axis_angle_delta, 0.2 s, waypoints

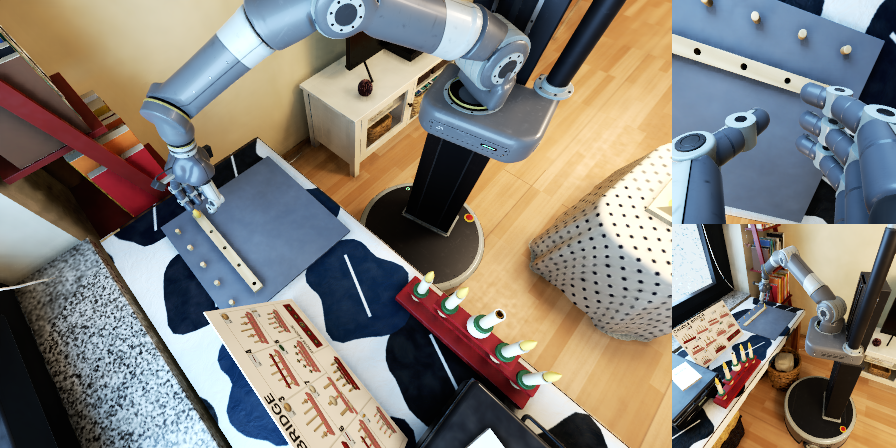R 616 -483 143, 20 0 -98, 2 -100 0, 30, tips 0 -27 176, 30 24 178, 0 26 179, -30 25 178. Base. Camera 792 99 831, -39 -30 -87, -55 83 -4

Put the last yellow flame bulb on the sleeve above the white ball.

position: 0.6 -5.3 -2.1; rotation: -0.01 -0.53 -0.85 3.8; gripper: 2.9; thumb: 0.0 0.0 0.0; index: 0.0 0.0 0.0; middle: 0.0 0.0 0.0; ring: 0.0 0.0 0.0
base: 0.0 0.0 0.0
